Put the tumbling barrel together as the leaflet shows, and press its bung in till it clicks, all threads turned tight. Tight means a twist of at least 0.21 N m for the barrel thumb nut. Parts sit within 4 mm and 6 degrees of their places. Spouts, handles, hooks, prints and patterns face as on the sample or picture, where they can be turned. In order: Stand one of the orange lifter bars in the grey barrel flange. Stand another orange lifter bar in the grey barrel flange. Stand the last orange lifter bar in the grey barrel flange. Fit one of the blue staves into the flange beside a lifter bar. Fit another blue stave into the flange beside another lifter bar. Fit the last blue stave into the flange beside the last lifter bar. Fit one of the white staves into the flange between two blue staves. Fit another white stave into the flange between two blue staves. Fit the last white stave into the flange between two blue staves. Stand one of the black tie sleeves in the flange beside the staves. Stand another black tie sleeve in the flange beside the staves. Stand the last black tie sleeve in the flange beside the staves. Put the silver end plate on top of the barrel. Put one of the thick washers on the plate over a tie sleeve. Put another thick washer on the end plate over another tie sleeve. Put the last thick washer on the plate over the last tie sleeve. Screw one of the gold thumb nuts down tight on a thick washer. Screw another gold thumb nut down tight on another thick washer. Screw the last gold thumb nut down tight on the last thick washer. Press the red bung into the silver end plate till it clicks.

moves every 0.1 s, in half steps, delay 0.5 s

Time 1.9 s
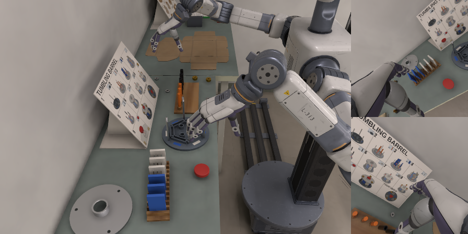C539 R485627523500600500400500510096t515488623i521606624m504606625r487607622l472604602e551612585 L520620382500600500599500490096t515512623i521394624m504394625r487393622l472396602e602621349

hold
B500505500
B500517500
B500533500
B500547500
B500555500
B500557500
B500553500
B500542500
B500528500
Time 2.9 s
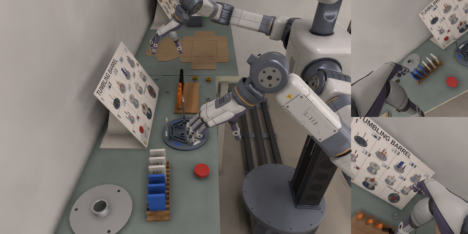C539 R484627512500600499400500510096t515488623i521606624m504606625r487607622l472604602e550612574 L519619371500600499599500490096t515512623i521394624m504394625r487393622l472396602e601621338

hold
hold
hold
hold
hold
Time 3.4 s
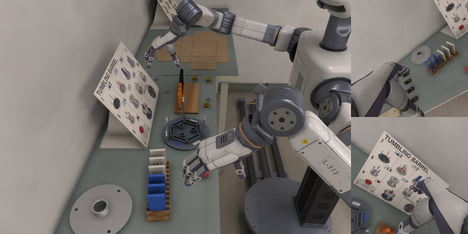C539 R482627486500600500400500510096t515488623i521606624m504606625r487607622l472604602e547612549 L516620345500600500599500490096t515512623i521394624m504394625r487393622l472396602e598622314

hold
hold
hold
hold
hold
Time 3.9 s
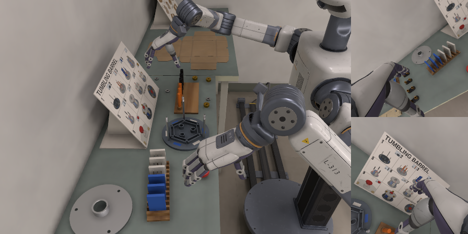C539 R482627488500600500401500510096t515488623i521606624m504606625r487607622l472604602e548612549 L516619347500600500599500490096t515512623i521394624m504394625r487393622l472396602e598621314

hold
hold
Ri499500500m500491500r500498500
Ri497500500m500470494r500475500l501490505
Ri495500500m501447474r501445484l504460505
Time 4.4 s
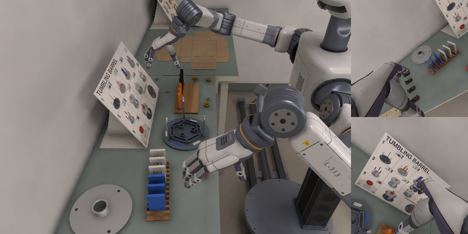C539 R482627487500600500400500510096t515488623i521606624m504606625r487607622l472604602e547612549 L516620346500600500599500490096t515512623i521394624m504394625r487393622l472396602e598621314

Ri495500500m502448453r502440459l507438484
Rm502469456r503460446l506447457
Rm501490474r501486461l503474455
Rr501498483l500497472
Rm500499498r500500495l500501491
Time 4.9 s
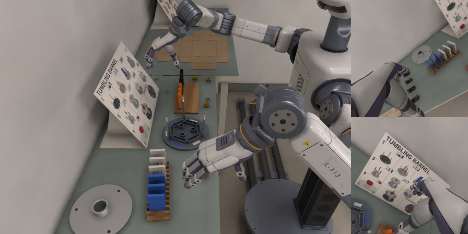C539 R482627487500600500400500510087t515488623i518605624m504575618r488580621l473591608e547612549 L516620346500600500599500490096t515512623i521394624m504394625r487393622l472396602e598621314

Rl500501497
R500502500t500504501i500492501l501500498
R506512505500496500500t500512502i500483502
R513524509500494500500t500511501i500484501
R517532511500492500500t500513500i500487500
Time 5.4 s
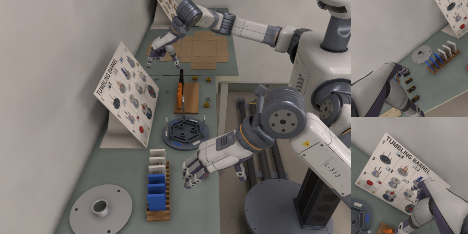C539 R482627487500600500400500510072t515488623i515605624m506544575r490540568l478539562e547612549 L516620346500600500599500490096t515512623i521394624m504394625r487393622l472396602e598621314

R517534511500490500500t500510500i500488500
R517536511500490500500t500512500i500487500
R518538513500490500500t500513500i500488500
R518538513500490500500t500511500i500488500
R521540513500488500500t500510500i500495500
R521540513500488500500t500509500i500495500
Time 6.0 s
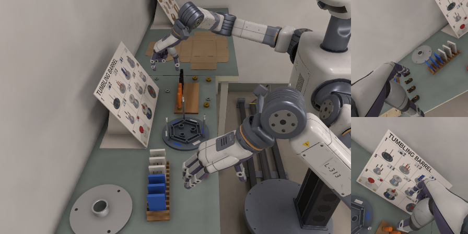C539 R484631488500600500400500507050t515500625i515588625m506543575r490540566l479539560e549614552 L516620346500600500599500490096t515512623i521394624m504394625r487393622l472396602e598621314

R520542514500488500500t500502500i500499500
R517538511500490500500t500509498i501486497m500500499r500501499l500500499
R515536510500492500500t500503500i500498500m500501500r500501500l500500499
R515534510501492498500t501512498i501490498m500500499r500500499
R515534510501492498500t502524493i503481493m500500497r500500497l500500498
